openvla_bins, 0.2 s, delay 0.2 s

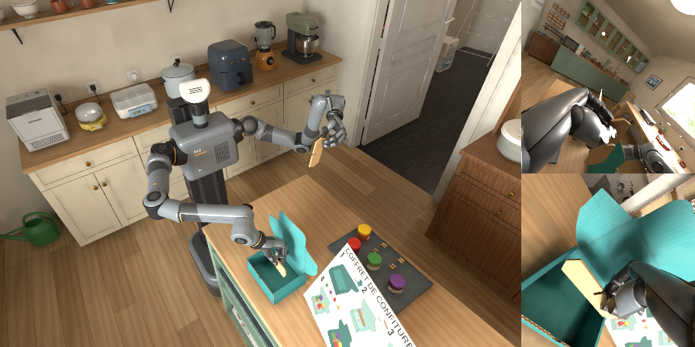R 62 328 1174, 22 91 36, 84 -37 40, 0, tips 17 40 124, 24 55 125, 6 56 124, -14 43 56. L 234 -118 1158, -71 66 -26, -66 -48 58, 0, tips 17 -38 123, 24 -54 124, 6 -53 124, -14 -43 56. Base. Camera 1162, -5 -75 -66

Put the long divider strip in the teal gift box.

128 128 128 128 129 127 0 128 128 128 128 128 128 128 128 128 128 128 128 128 128 128 128 128 128 0 128 128 128 128 128 128 128 128 128 128 128 128 128 128 128
